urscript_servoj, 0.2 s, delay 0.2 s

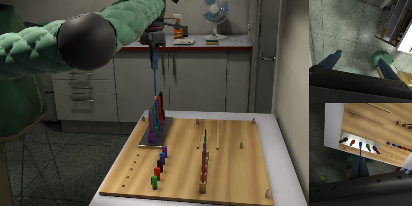R joints 102 24 -86 112 -77 93 59, 619 75 271, -1 0 -100, 49 -87 -1, 3. L joints -13 85 40 109 94 -116 17, 538 692 320, 0 0 -100, 0 -100 0, 110. Torso joints 608. Base. Camera 842 -1095 555, -18 92 -34, 98 18 -4
servoj([1.7745, 0.4183, -1.5038, 1.9599, -1.3367, 1.6301, 1.0385]) # right
rq_move(249) # right
servoj([-0.2329, 1.4836, 0.6984, 1.8970, 1.6352, -2.0328, 0.3010]) # left
rq_move(0) # left
set_torso([0.608])
set_base([0.000, 0.000, 0.0000])

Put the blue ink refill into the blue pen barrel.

servoj([1.7660, 0.4194, -1.5121, 1.9653, -1.3553, 1.6216, 1.0401]) # right
rq_move(255) # right
set_base([0.000, 0.000, 0.0003])
